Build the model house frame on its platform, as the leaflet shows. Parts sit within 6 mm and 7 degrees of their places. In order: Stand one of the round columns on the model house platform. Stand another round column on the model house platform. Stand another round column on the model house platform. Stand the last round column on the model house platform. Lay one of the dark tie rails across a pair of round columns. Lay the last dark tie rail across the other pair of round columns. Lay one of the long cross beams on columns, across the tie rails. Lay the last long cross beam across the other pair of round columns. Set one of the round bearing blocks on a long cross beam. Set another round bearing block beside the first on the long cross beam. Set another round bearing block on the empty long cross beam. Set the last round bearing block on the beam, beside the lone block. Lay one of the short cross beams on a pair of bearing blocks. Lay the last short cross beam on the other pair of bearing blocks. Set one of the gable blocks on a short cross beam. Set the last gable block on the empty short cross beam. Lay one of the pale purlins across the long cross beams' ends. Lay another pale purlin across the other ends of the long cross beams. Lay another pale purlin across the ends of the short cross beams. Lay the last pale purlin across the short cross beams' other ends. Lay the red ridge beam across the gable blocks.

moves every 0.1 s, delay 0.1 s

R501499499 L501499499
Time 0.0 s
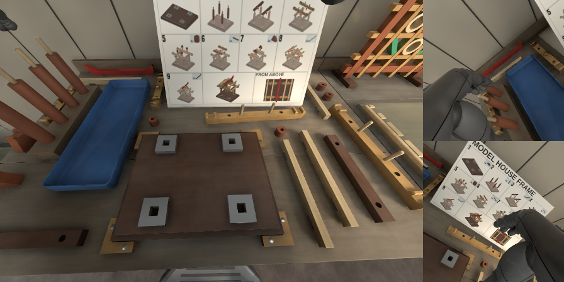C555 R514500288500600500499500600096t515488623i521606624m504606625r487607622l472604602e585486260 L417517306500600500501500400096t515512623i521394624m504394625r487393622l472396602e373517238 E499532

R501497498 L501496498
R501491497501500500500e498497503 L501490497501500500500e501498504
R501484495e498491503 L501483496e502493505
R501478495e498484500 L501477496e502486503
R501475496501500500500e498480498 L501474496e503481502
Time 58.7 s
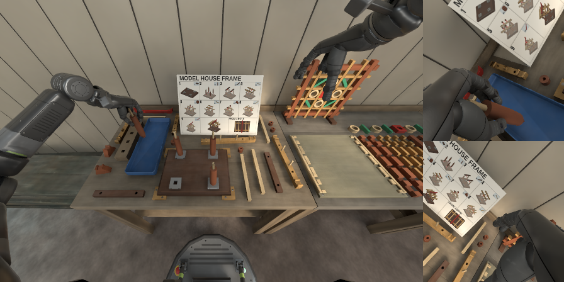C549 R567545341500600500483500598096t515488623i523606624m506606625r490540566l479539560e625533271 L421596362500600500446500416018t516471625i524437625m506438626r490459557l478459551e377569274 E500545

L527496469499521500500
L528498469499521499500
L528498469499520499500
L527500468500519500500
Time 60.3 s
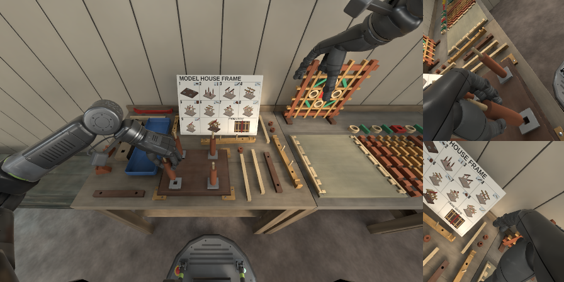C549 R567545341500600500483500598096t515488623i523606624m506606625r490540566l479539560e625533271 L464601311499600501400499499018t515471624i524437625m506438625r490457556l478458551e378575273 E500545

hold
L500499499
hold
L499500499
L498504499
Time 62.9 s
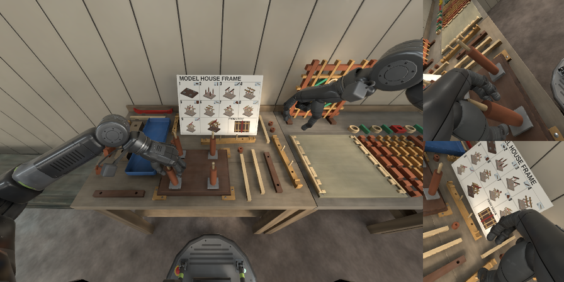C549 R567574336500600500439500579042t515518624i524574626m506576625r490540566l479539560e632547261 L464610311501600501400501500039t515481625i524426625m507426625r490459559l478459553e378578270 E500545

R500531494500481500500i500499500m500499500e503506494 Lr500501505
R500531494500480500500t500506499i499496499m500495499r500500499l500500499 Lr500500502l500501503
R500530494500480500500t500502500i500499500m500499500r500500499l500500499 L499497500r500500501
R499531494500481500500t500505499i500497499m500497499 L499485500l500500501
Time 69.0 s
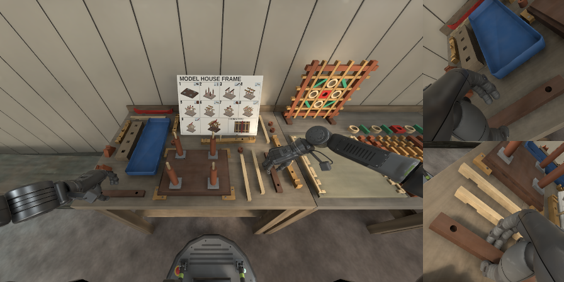C548 R568637328500600500400500498022t515528624i524565625m506565625r490540566l478539560e627566268 L405628303500600500500500400042t515482625i524425625m507425625r490460566l479461559e363540224 E500545

Rt500506499i500498499m500498499r500500499l501500499
Rt501512497i499496498m500496498r500500497l501500497
Rt502514496i499494498m499494498
R500495500r500500497l501500497
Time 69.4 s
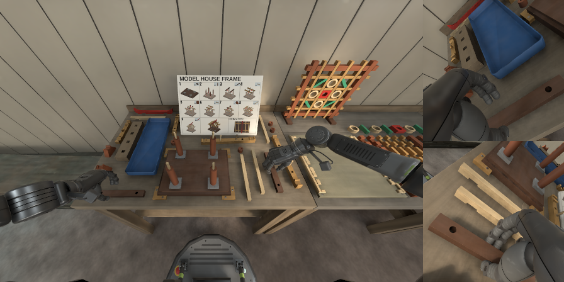C548 R568637328500600500400500498021t515528624i524564625m506564625r490540565l479539559e627566268 L405628303500600500500500400042t515482625i524425625m507425625r490460566l479461559e363540224 E500545

R500487500t501513497i499493499m500493498r500500497l501500497
R495479500r500500497
R487475500i499492498r500500497l500500498
R476470500t501513496r500500497l500500498
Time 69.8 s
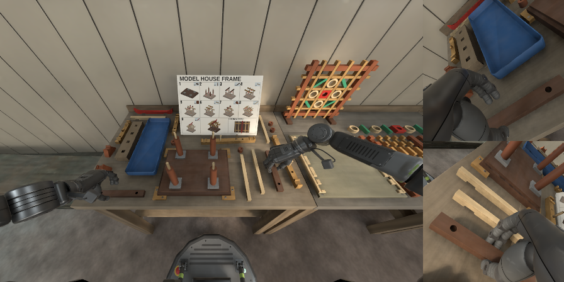C548 R567633328500600500400500499020t515529624i524564626m506564625r490540561l479539555e627565268 L405628303499600500500500400042t515482625i524425625m507425625r490460566l479461559e363540224 E500545

R467465501e495489513
R461462501i499494498r500501498l500501498
R458461500
R456462499
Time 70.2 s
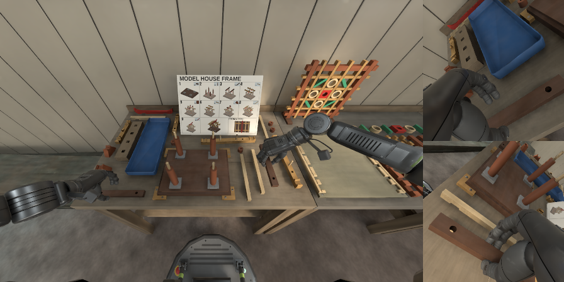C548 R556620329500600500400500498019t515529624i524563625m507563625r490540559l479540553e626561272 L405628302499600500500500400042t515482625i524425625m507425625r490460566l479461559e363540224 E500545

R456463500r500501499l500501499
R456464500e483488525
R456464500e481485526
R455465500r499501499l500501499e478484527
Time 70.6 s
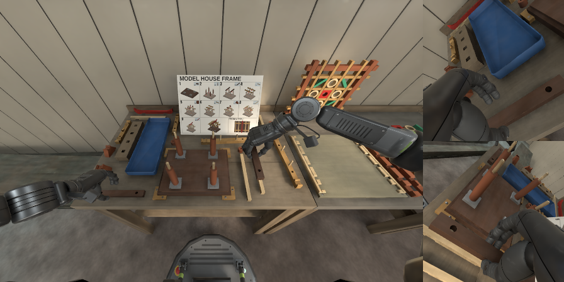C548 R539606328500600500400500498019t515529624i524563625m507563625r490541557l478541552e620558281 L405628302499600500500500400042t515482625i524425625m507425625r490460566l479461559e363540224 E500545

R454468500500501501500e474486528
R452469499e471486528
R451471499r500502499e468485528
R454474499501500500500
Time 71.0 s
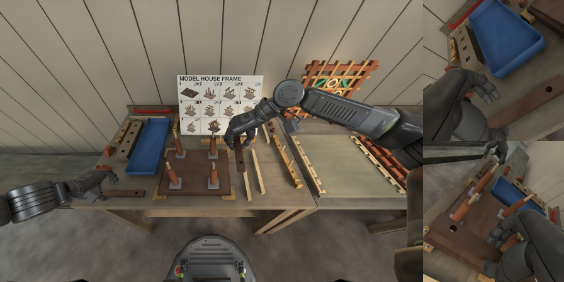C549 R521593328500600499400500499019t515529624i524563625m507563625r490542556l478542551e610552292 L405628302500600500500500400042t515482625i524425625m507425625r490460566l479461559e363540224 E500545

R458478499
R469487499
R481498499
R493504500
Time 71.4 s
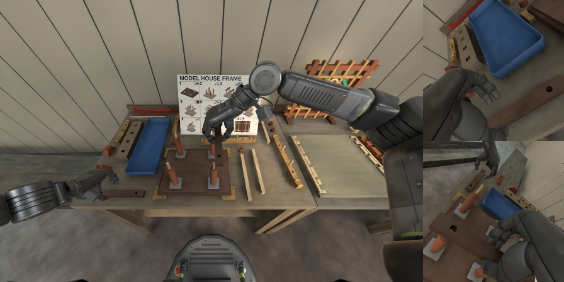C549 R504585328501600500400501499019t515529624i524563625m507563625r490543556l478542551e599546300 L405628302500600500500500400042t515482625i524425625m507425625r490460566l479461559e364540223 E500545

R499504500
R501501500
hold
hold
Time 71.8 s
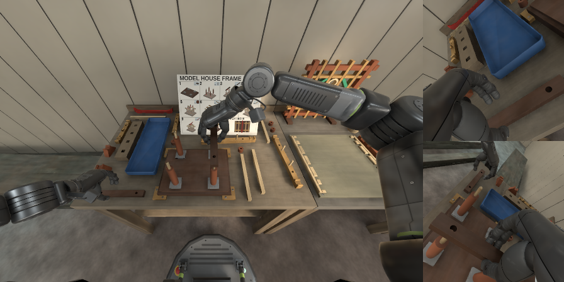C549 R502586328500600500400500499019t515529624i524563625m507563625r490543556l478542551e597547301 L405628302500600500500500400042t515482625i524425625m507425625r490460566l479461559e363540223 E500545

hold
hold
hold
R502499499
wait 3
R501503501
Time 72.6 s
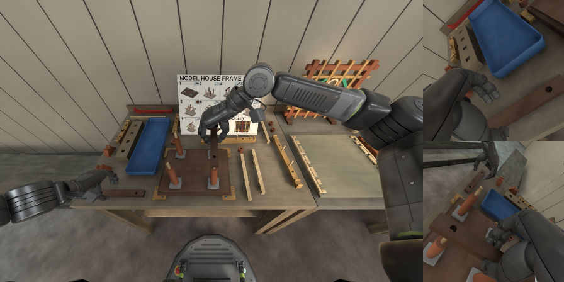C549 R502586328500600500400500499019t515529624i524563625m507563625r490543556l478542551e597547301 L405628302500600500500500400042t515482625i524425625m507425625r490460566l479461559e363540223 E500545

R500507502499500500500
R500509501
R500508500
R501507500
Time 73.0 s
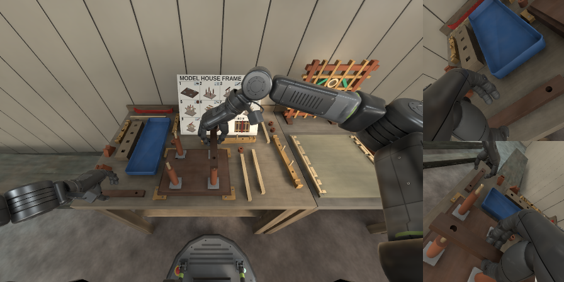C549 R502589328500600499400500499019t515529624i524563625m507563625r490543556l478542551e597549302 L405628302500600500500500400042t515482625i524425625m507425625r490460566l479461559e363540223 E500545

R502507500
R502506499
R501505499
hold
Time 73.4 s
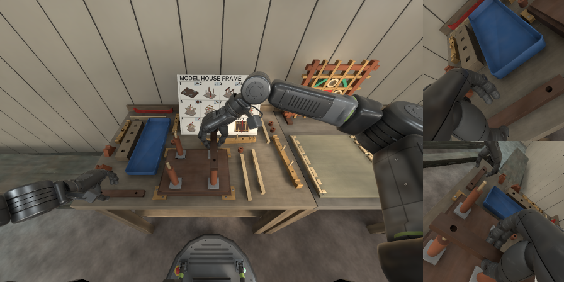C549 R502592328500600499400500499019t515529624i524563625m507564625r490543556l478542551e597550302 L405628302500600500500500400042t515482625i524425625m507425625r490460566l479461559e363540223 E500545

hold
hold
R501503500
R501508500e500500500
R501511500
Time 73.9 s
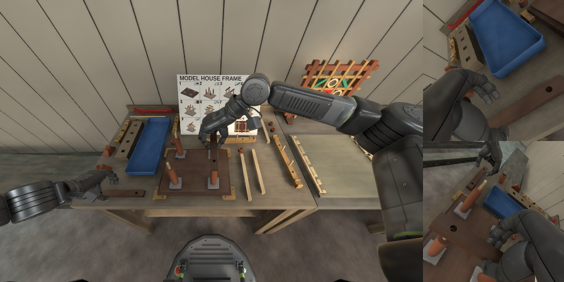C549 R502593328500600499400500499019t515529624i524563625m507564625r490543556l478542551e597551302 L405628302500600500500500400042t515482625i524425625m507425625r490460566l479461559e363540223 E500545

R501510499
R501509499
R501508499
R501507500
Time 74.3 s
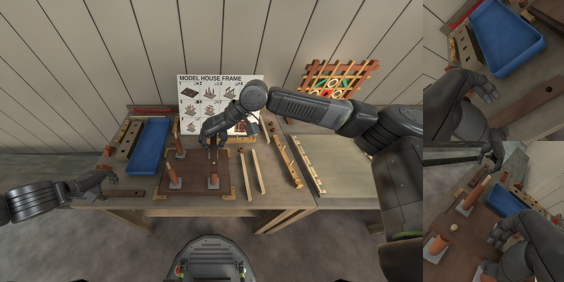C549 R502597328500600499400500499019t515529624i524563625m507564625r490543556l478542551e597552301 L405628302500600500500500400042t515482625i524425625m507425625r490460566l479461559e363540223 E500545

R501506500
hold
hold
hold
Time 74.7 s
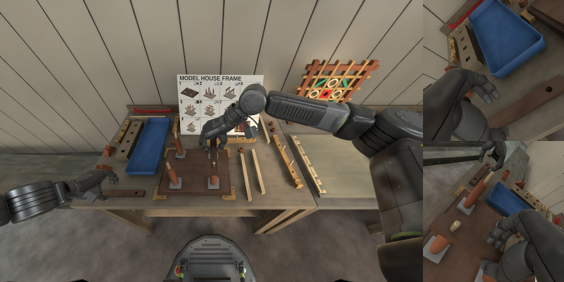C549 R502600328500600499400500499019t515529624i524563625m507563625r490543556l478542551e597553301 L405628302500600500500500400042t515482625i524425625m507425625r490460566l479461559e363540223 E500545

Rt501510498i500495499m499495498
Rt500503499i500498499m500498499
Rt500499500i500501500m500501500
Rt500499500
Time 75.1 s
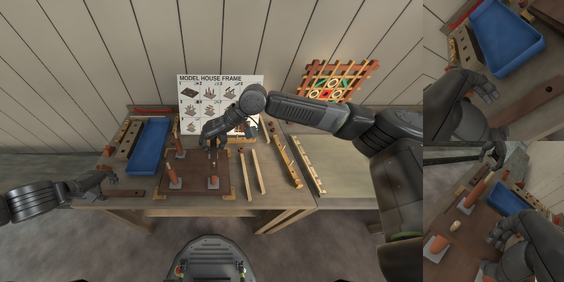C549 R502599328500600499400500499021t515528624i524564625m506564625r490543556l478542551e597553301 L405628302500600500500500400042t515482625i524425625m507425625r490460566l479461559e363540223 E500545

Rt500499500i500502500m500502500
Rt500498500i500503500m500503500
Rt500495500i500506500m500506500r500499501l500499501
Rt500496500r500499502
Rt500498500i500503500r500498506l500499504
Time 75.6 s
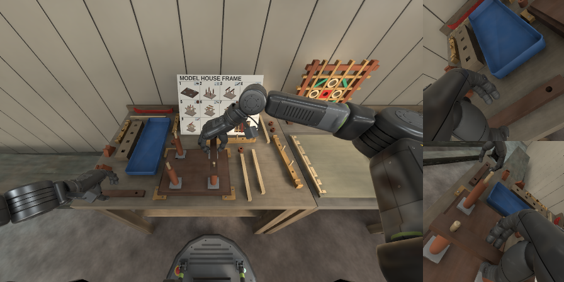C549 R502599328500600499400500499030t515524624i524569625m506569625r490543556l478541551e597553301 L405628302500600500500500400042t515482625i524425625m507425625r490460566l479461559e363540223 E500545

Rr500499504l501497505
R501498500r500499506l501498506
R501489499r500499505l500500503
R503479500l500501503
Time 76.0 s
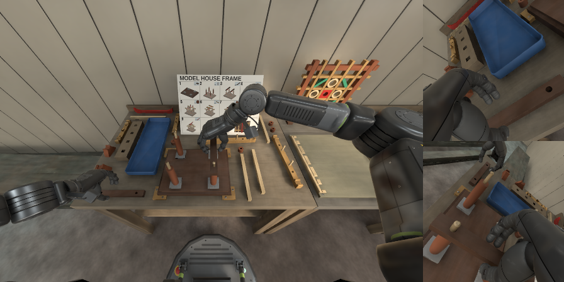C549 R502599328500600499400500499033t515523624i524571625m506571625r490541563l479539557e597553301 L405628302500600500500500400042t515482625i524425625m507425625r490460566l479461559e363540223 E500545

R512477501l501500502
R524482503r500500501l501500501
R539490505500499500500l500500501
R550496507e529500479
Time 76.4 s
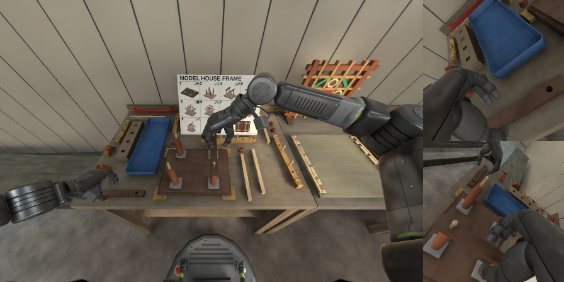C549 R508591329500600500400500499033t515523624i524571625m506571625r490540566l479539559e600551300 L405628302500600500500500400042t515482625i524425625m507425625r490460566l479461559e364540223 E500545

R557504508500499500500e533503474
R558509508500499500500e531505473
R555516507500498500500e527510474
R553521507l501500500e523511475
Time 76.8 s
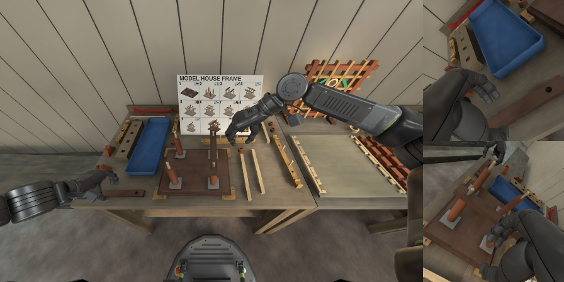C549 R529593332500600500400500498033t515523624i524571625m506571625r490540566l478539560e612552290 L405628302500600500500500400042t515482625i524425625m507425625r490460566l479461559e363540223 E500545

R551526507500498499500e519511478
R551528508e516509480
R551527508500498499500
R551523508
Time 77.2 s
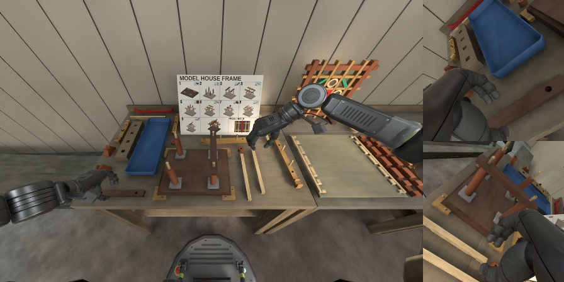C549 R549604335500600500400500495033t515523624i524571625m506571625r490540566l479539560e620556281 L405628302500600500500500400042t515482625i524425625m507425625r490460566l479461559e363540223 E500545

R552523507500499500500
R552524506500499500500
R552525505
R550525505500499500500
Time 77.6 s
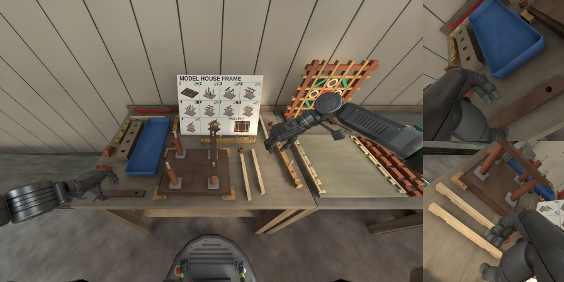C549 R569613338500600500400500494033t515523624i524571625m506571625r490540566l479539560e624560274 L405628302500600500500500400042t515482625i524425625m507425625r490460566l479461559e363540223 E500545

R545525505500499500500e502504496
R539525504
R524523503
R512520501
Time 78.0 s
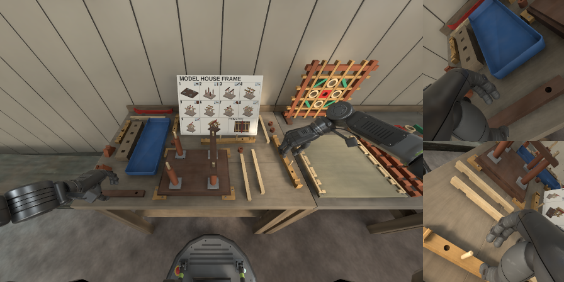C548 R586623340500600500400500493033t515523624i524571625m506571625r490540566l479539560e626562272 L404628302499600500500500400042t515482625i524425625m507425625r490460566l479461559e363540223 E500545

R503512500
hold
R499500500
hold
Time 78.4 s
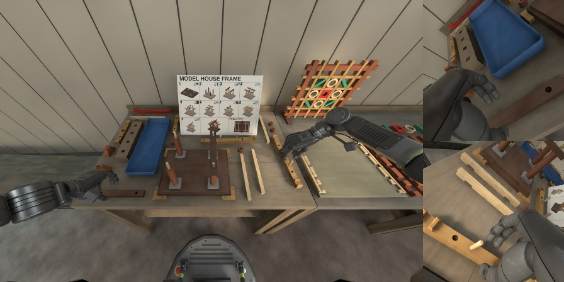C548 R587628340500600500400500493033t515523624i524571625m506571625r490540566l479539560e625564272 L405628302499600500500500400042t515482625i524425625m507425625r490460566l479461559e363540223 E500545

hold
hold
hold
R499499501
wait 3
L501502500t500497500i500502500m500503500
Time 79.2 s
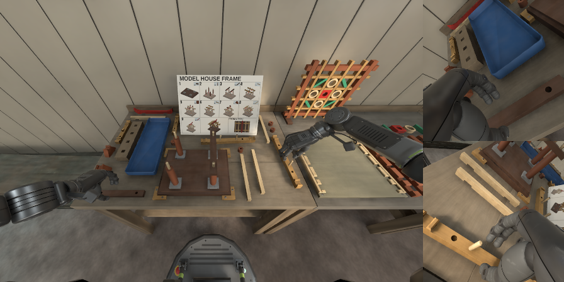C548 R587628340500600500400500493033t515523624i524571625m506571625r490540566l479539560e625564272 L405628302499600500500500400042t515482625i524425625m507425625r490460566l479461559e363540223 E500545

L501506499500499499500i499500500m500501499
L501511499t500493499i499502500m500503499r500500499l500500499
L500514500t500497500i500503500m500502500r500500501l501500500
L501515500t500497499i500501500r499500500
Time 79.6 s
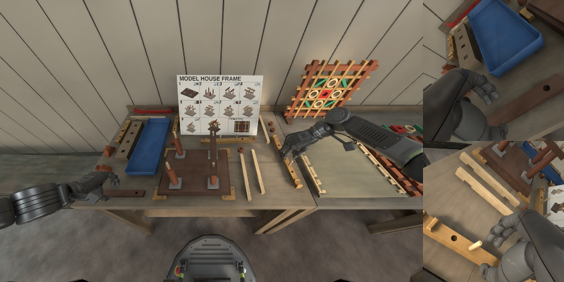C548 R587628340500600500400500493033t515523624i524571625m506571625r490540566l479539560e625564272 L405631302500600500501500400036t515477624i523426625m507427625r490460565l478461559e363541224 E500545

L500514500t500501500i501501500r500500501l500500501
L500511500t500499500
L500507500t500495499i500503500m500502499r500500499l500500499
L500503500t500501500i499500500m500501500r499500500l501500500
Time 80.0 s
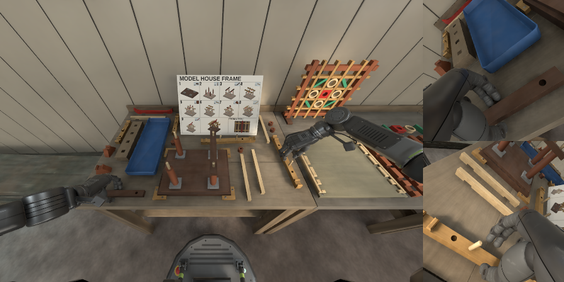C549 R587628340500600500400500493033t515523624i524571625m506571625r490540566l479539560e625564272 L405636302500600500501500400033t515476624i524428625m507429625r490460566l478461560e362545227 E500545

Li500501500r499500500
Lt500503501r500500501l500500501
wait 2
Lt500495500i500504500m500505500
hold
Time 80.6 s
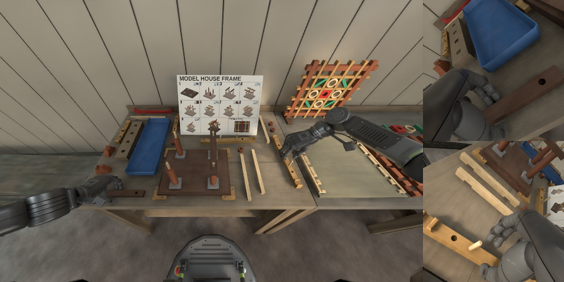C548 R587628340500600500400500493033t515523624i524571625m506571625r490540566l479539560e625564272 L405637302500600500501500400033t515477624i524429625m507430625r490460566l478461560e362545227 E500545

Lt500495500i500504500m500505500
Lt500496500i500504500m500505500
Lt500496500i500504500m500505500
Lt499500500i500504500m499500500
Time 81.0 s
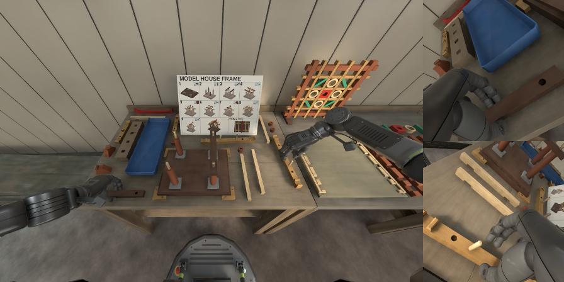C548 R587628340500600500400500493033t515523624i524571625m506571625r490540566l479539560e625564272 L405637302500600500501500400023t515473625i524434625m507435625r490460566l478461560e362545227 E500545

Li500502500m500499499
Lt500493498m500504498r500500499l500500499
Lt501487497i499503499m500507498r500500497l501500497
Lt502483496i499506498m500508498
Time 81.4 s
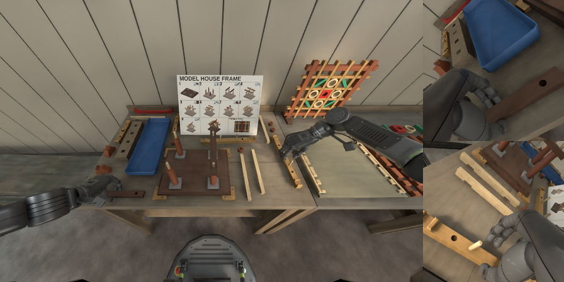C548 R587628340500600500400500493033t515523624i524571625m506571625r490540566l479539560e625564272 L405637302500600500501500400022t515473625i524436625m506436625r490460566l478461560e362545227 E500545

L500495500r500500497l501499497
L500487501500501500500i499506498m499508497r500500497l501500497
L503478504500504500500t501486496r500500497l501500498
L508471509500508500500r500500497l500500498
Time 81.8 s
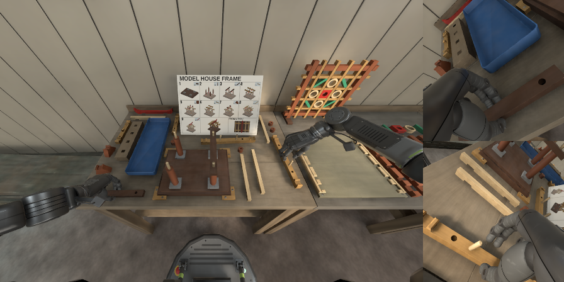C549 R587628340500600500400500493033t515523624i524571625m506571625r490540566l479539560e625564272 L405635302500600500500500400019t515471625i524436625m507436625r490460562l479460556e363544226 E500545

L514468513500513500500
L518467515500517500500r500499497l500500498e500501500
L519468516500520500500
L520470516500520500500r500499498l500499498
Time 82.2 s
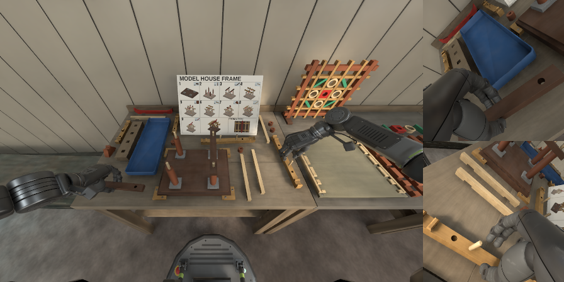C548 R587628340500600500400500493033t515523624i524571625m506571625r490540566l479539560e625564272 L409624307500600500485500401019t515471625i524436625m506437625r490460559l479460554e363542225 E500545

L520473515500520500500
L522475514500520499500r500499498
L522477513500520499500
L522478511500520500500r500499499l500499499
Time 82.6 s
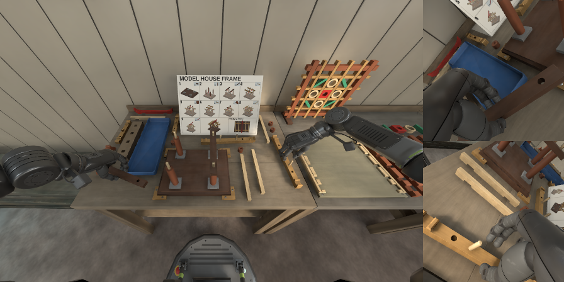C549 R587628340500600500400500493033t515523624i524571625m506571625r490540566l479539560e625564272 L417613313500600500459500409019t515471625i524436625m506437625r490459557l478459552e362546229 E500545

L522480510500520500500
L523481510500520500500r499498499
L523482510500520500500
L524482510500520500500
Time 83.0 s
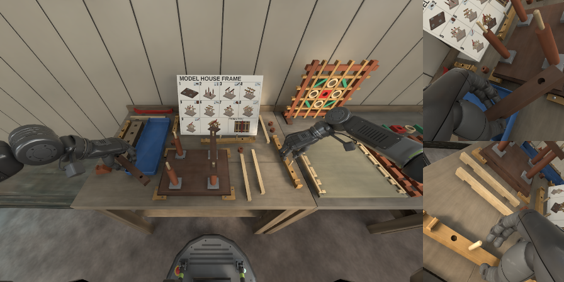C549 R587628340500600500400500493033t515523624i524571625m506571625r490540566l479539560e625564272 L426605317500600500436500423019t515471625i524436625m506437625r490458556l478458551e362553238 E500545

L524483509500520500500
L525483509500520500500
L526483509500520500500
L527484510500520500500
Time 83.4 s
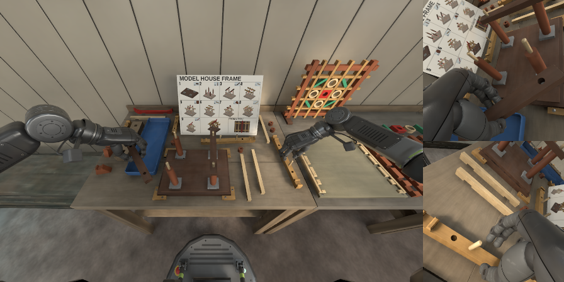C549 R587628340500600500400500493033t515523624i524571625m506571625r490540566l479539560e625564272 L435598321500600500418500443019t515471625i524436625m506437625r490457556l478458551e365561250 E500545

L528484510500519500500
L529483511500519499500
L531482511500520499500
L533482511500520500500
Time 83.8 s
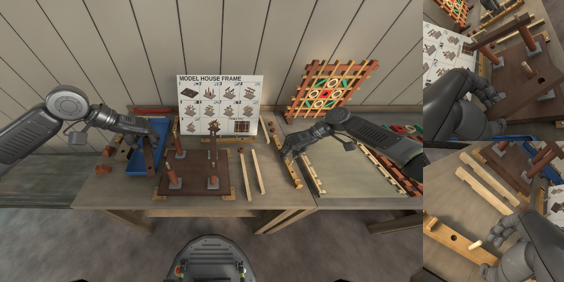C549 R587628340500600500400500493033t515523624i524571625m506571625r490540566l479539560e625564272 L446592325500600500406500467019t515471625i524436625m506437625r490457556l478458551e372567266 E500545

L534483511501519500500e530499543
L534484512501517500500
L527490510500513500500
L518499506500508500500
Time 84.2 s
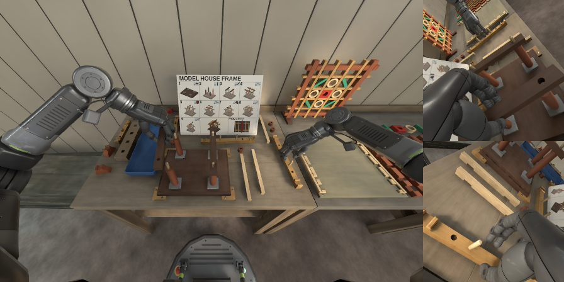C549 R587628340500600500400500493033t515523624i524571625m506571625r490540566l479539560e625564272 L459586330500600500400500493019t515471625i524436625m506437625r490457556l478458551e383568283 E500545

L507505502
hold
Lt500486496
hold
